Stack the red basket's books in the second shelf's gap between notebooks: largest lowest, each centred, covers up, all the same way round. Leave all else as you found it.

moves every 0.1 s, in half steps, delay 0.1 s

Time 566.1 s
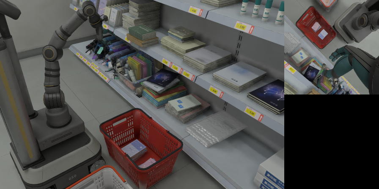C534 R462640592569550553460586469040t512513604i517566605m504566605e385649566

B498460500
B499471500
B500484500
hold
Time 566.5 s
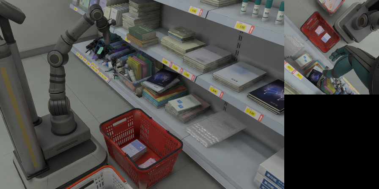C534 R470640582569550553460586470040t512513604i517566605m504566605e393649555

hold
hold
hold
hold
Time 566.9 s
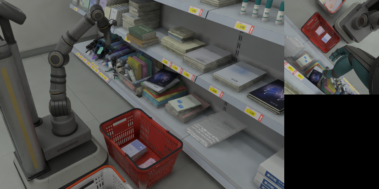C534 R470640582569550553460586469041t512513604i517566605m504566605e393649555

Rt500499500i500502500
Rt500490501i500513499m500506500
Rt499475498i500529494m499520498
Rt500464490i500535489m500534492
Rt500468486i500530487m500533489
Rt500480488i500518490m500525488
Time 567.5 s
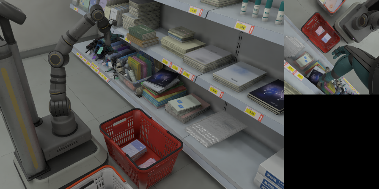C534 R470640582569550553460586469081t512484600i518598598m503592601e393649555

Rt501491492i500508494m500513492
Rt501496495
hold
hold
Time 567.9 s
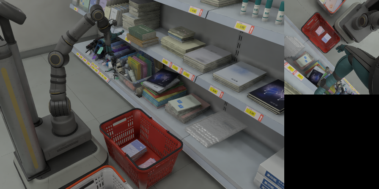C534 R470640582569550553460586469081t513469589i518610590m504610591e393649555

R507506500503504502500
R516516501508510505500
R529532502514520511500
R543548504520530517500e513502501
R556568505527540525500e519502500
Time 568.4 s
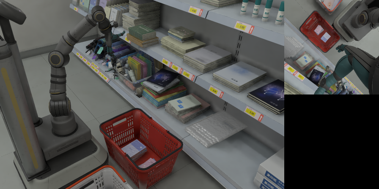C534 R472643582570550550455586476081t513469589i518610590m504610591e394650556

R567588503534552532500e523502498
R573610502539566539500e525502497
R574630500543578547500e528504497
R570650498547592556500e531504496
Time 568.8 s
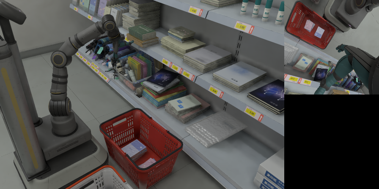C534 R483658582574555539438578507081t513469589i518610590m503610591e398650556

R562670497551604564500e533504493
R548688495552616574500e534504491
R530702493553626584500e536504488
R509712494551636595500e537504483
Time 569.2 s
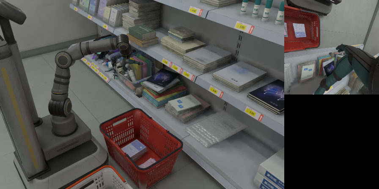C534 R492685581566573516436545562081t513469589i518610590m503610591e404651555

R484718495548644603500e537504479
R460718496543652611500e535504475
R439710499539658613500e533504471
R449684510540664604500e530502469
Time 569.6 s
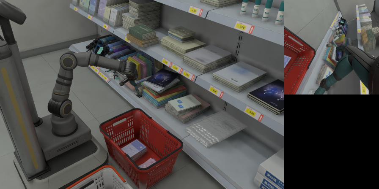C534 R489720580522598501492501600081t513469589i518610590m503610591e410652551

R484644521538666582500e524502470
R522606521534666558500e520500473
R540582509528664545500e514500475
R539568487522660536500e511500476
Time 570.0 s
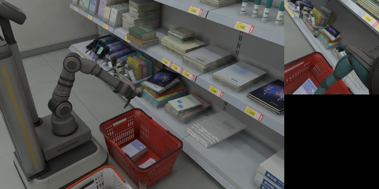C534 R486744584485596524581498558081t513469589i518610590m504610591e413652547

R535554468514650526500e506500480
R534536455504634512500e504498483
R530520446492616505500e504500491
R522510440484602502500e506502494
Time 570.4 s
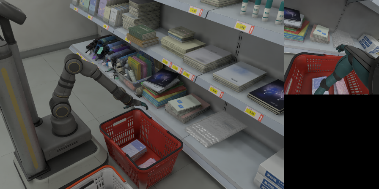C534 R491752579496593536600507493081t513469589i518610590m504610591e414652544

R508510436478588505500e509504497
R494516432470574509500e517508499
R485522431465560513500e528512501
R481524433463546517500e532516502
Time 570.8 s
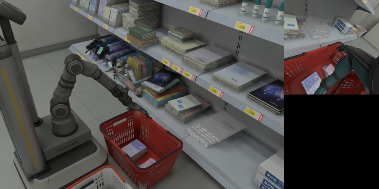C534 R493754569509597524585505447081t513469589i518610590m504610591e417653544

R477524440464536519500e534518503
R476520449467530522500e531518503
R477516459473524520500e527516503
R479512470479518517500e522512502
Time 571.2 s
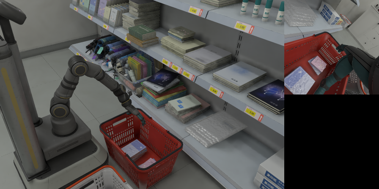C534 R490758559502600504572501430081t513469589i518610590m504610591e421655544

R484508480485512512500e516508501
R490504489
hold
hold
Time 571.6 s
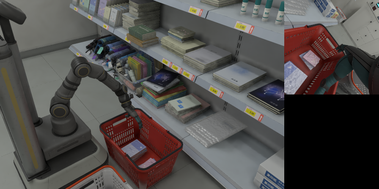C534 R487759555495600496567500426081t513469589i518610590m504610591e423656545

R498500499499500502500
hold
R500500500
hold
R501512503t500501502i500499501
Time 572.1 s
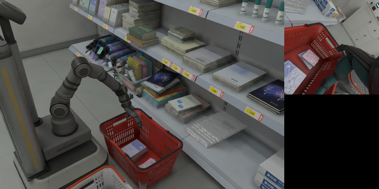C534 R487759555495600495567500426081t513469589i518610590m504610591e424656545

R499534509t500505504i500496503m500497501
R499560516498500499500t500502502i500499501m500499501
R499584523t500506504i500496503m500497502
R499606528t500500501i500500501m500499502
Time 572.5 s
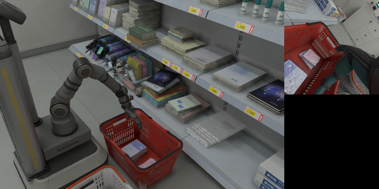C534 R487765557495600495567500426081t513472591i518608591m504609592e428660547

R498626532499500497500t500502502i500497502m500499501
R496640536499500497500t500498499i500501500e568596553
R497648538
R496644536498500499500
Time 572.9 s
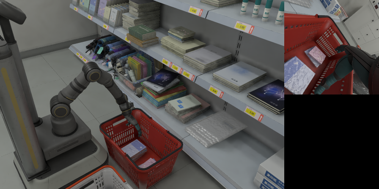C534 R487784562496600494567499425081t513473593i517607593m504608593e439674556

R497634534499500497500
R496616528
R498598525499500497500
R498572518
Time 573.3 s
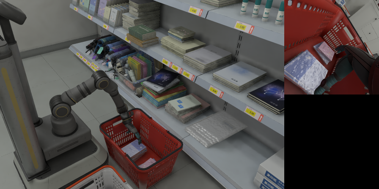C534 R486807568496600493566497425081t513472592i517608593m504608593e444690563

R498542511
hold
hold
hold
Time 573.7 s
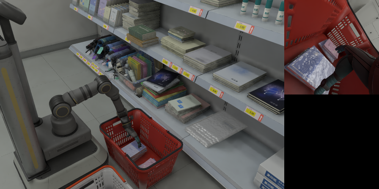C534 R486812569497600493566497425081t513472592i517608593m504608593e445695566

R500500500
hold
R502510501t500501501i500496502
R502528501t500506504i500493504m500498501e507528500
R502546501t500501501i500497502m500499500e510542499
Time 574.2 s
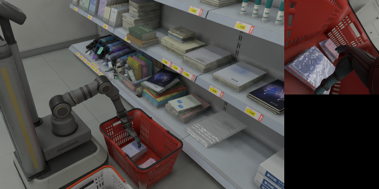C534 R486814569497600493566497425081t513473593i517604595m504607593e445697566

R500556500t500506503i500496502m500497501
R500554500t500511506i500492504m500496502
R500544500t500513506i500491504m500495502
R500536500t500495497i500505497m500501501
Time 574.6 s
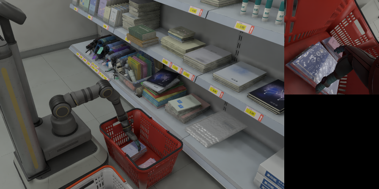C534 R486822569497600493566497425081t513483599i517596599m504603595e446705566

R500530500
R500524500
Rt500496498
hold
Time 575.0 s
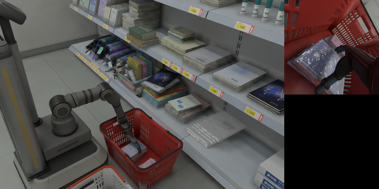C534 R486827569497600493566497425081t513474594i517604594m504605596e446709567

hold
Rt500504503i500496504m500494504
Rt500510506i500490507m500488507
Rt500511507i500488508m500488508
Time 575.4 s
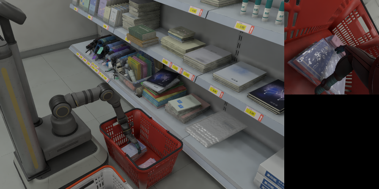C534 R486827569497600493566497425081t513479598i517599599m504598601e446709567

Ri500486507m500488506
Rt500503502i500497501m500500499
Rt500508502i500493502m500498498
Rt501518505i500487503m500495499
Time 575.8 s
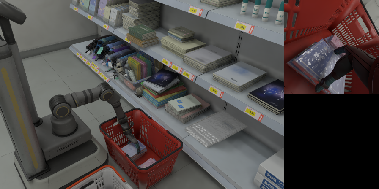C534 R486827569497600493566497425081t513481599i517596600m504596601e446709567

Rt501519506i500485504m500493501
Rt500520506i500481506m500489503
Rt500522506
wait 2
R500490500
R498478499
R500462500
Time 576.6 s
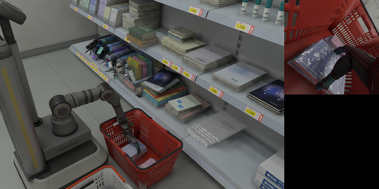C534 R486826569497600493566497425081t513482599i518595601m504595602e446708567

R500448500
R500430500
R499414497
R501398491
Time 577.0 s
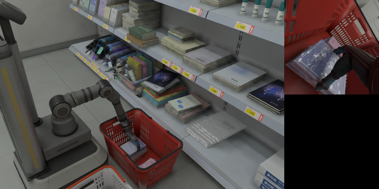C534 R486818569497600493566497425081t513481599i518595601m504594602e445698566

R502384482501502503500e483400463
R503368473501504503500e476388449
R502352463501504503500e464380438
R503340459502504501500e447376435
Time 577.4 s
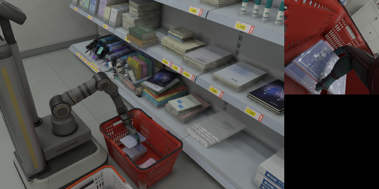C534 R486799566496600494566498425081t513481599i518595601m504594602e442681559

R501332458502502501500t501524506i499484505e433378435
R497328467502496501500e417384437
R495326478501488503500
R491326492501478503500
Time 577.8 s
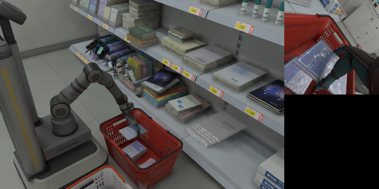C534 R486773561496600495566499425081t513482599i518595601m503595602e430662549

R487326506499468502500
R481328521500458500500
R478332534500448500500
R475334546500440500500
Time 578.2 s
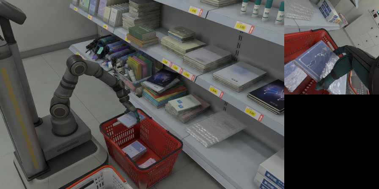C534 R484746562497600495578499437081t514482599i518595601m503595602e410650542

R474336552498436499500
R472336558498432499500t499523505m501490502
R471338560498430499500
R471336560499430497500
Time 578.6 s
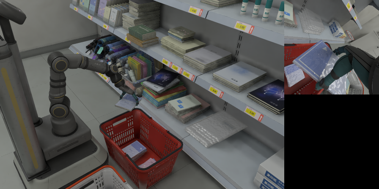C534 R479717571500600494596499472081t514483600i518595601m504595602e391646538

R471336560501430498500
R471336560501430498500
R471338560500430500500
R471338560498430499500
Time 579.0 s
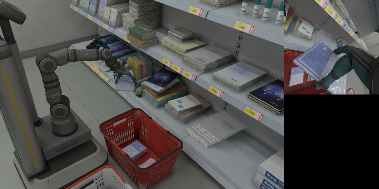C534 R475694579503600494600498505081t514483600i518596601m504596602e382646535

R472342558499432497500
R474352555499436497500
R477364550501440498500
R480380542500448500500
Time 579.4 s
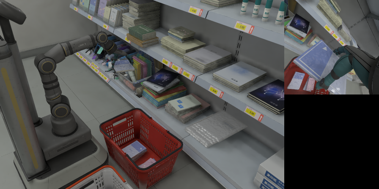C534 R471670588506600495592497540081t514483600i518596601m504596602e385646535

R483398537500456500500
R489432524500470500500
Rt498521505
hold
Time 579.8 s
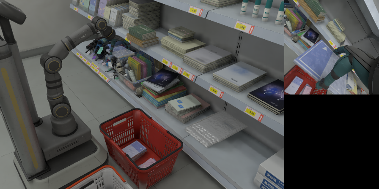C534 R468654594506600497580497560081t513483600i518596601m504596602e391646537

hold
R500498500
hold
hold
B500506500
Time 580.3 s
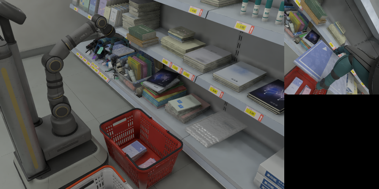C534 R468654594506600497579497561081t512483600i518596601m504596602e391646537

B501516499
B502529498
B503540497
Rt501521505 B503549496
